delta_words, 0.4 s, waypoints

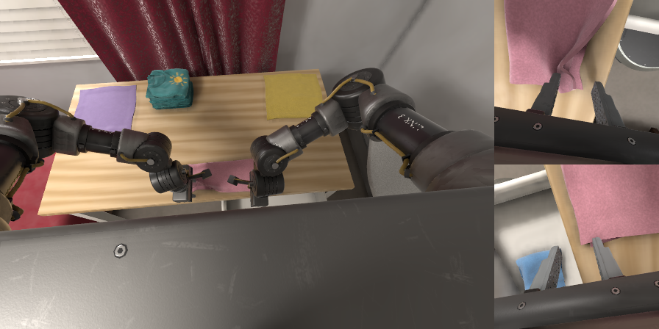R 21 735 218, -15 98 15, -3 -16 99, 44. L -195 736 233, 5 99 16, 5 16 -99, 44. Base. Camera 1616, 0 91 40, 100 0 0

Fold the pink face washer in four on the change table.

R up 16 tipaway 1 L up 17 tipaway 1 B500500500
